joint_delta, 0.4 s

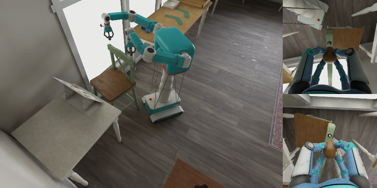R joints 95 67 -76 64 101 -101 -156, 550 -420 350, -1 -1 -100, -99 11 1, 28, tips 0 -20 122, 21 0 122, 0 22 122, -21 0 122. L joints 108 10 -63 66 -80 101 149, 410 -96 348, 0 -1 -100, 37 93 -1, 27, tips 0 20 122, 21 0 122, 0 -21 122, -20 0 122. Torso joints 405. Base. Camera 764 1134 1302, -22 -58 -78, -94 35 1

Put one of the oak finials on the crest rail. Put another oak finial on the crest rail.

R480502502512496518503485t500525484i464503473m499462471r535503476 L486499491514492487507485t500475484i464500473m503537473r536500473 B500500500
